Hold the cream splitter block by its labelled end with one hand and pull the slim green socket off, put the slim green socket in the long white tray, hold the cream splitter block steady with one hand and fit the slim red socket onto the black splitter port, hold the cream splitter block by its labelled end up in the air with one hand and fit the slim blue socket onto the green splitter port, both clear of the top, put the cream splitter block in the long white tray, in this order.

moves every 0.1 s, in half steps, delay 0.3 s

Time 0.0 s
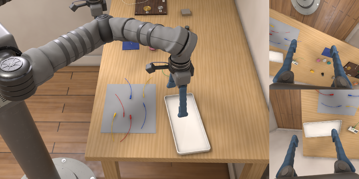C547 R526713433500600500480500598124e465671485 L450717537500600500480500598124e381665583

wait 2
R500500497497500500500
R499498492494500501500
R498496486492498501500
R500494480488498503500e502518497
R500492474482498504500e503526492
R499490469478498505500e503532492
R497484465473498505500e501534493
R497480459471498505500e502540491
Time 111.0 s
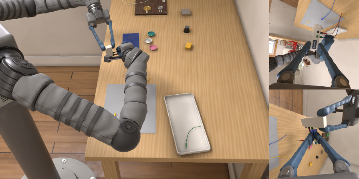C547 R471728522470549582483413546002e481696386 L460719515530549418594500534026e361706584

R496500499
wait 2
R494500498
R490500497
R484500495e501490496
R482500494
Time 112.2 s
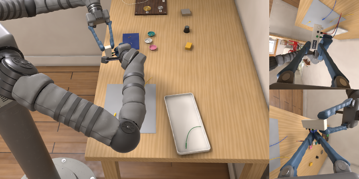C547 R469728521470549582483413546002e481695384 L459719515529549418594501534026e361706584

R488500499
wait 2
R494500501
R500500503
R506500505
R511500506
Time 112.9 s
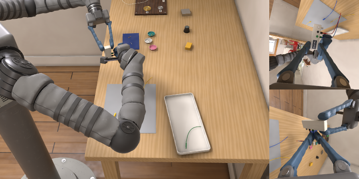C547 R468728521471549582483413546002e481694384 L459718514528549418594502533026e361706584

hold
hold
hold
hold
hold
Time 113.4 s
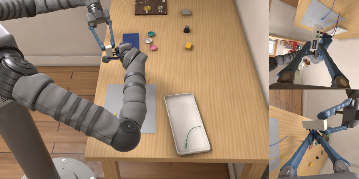C547 R470728522469549581483413546002e481695385 L460719515530549418594500534026e361706584

R502500501
hold
hold
hold
hold
hold
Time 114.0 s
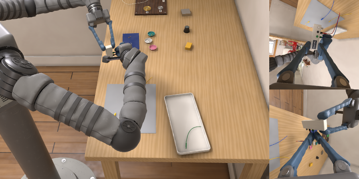C547 R470728522469549582483413546002e481695385 L460719515530549418594499534026e361706584

hold
R500500500500500500510
R500500500500500500504
hold
R502498497
R503494492
R506488482
R514484473499502502500
R532480456495506506500 L506504502507502498500
R552482447487514513540 L518508504516504492500
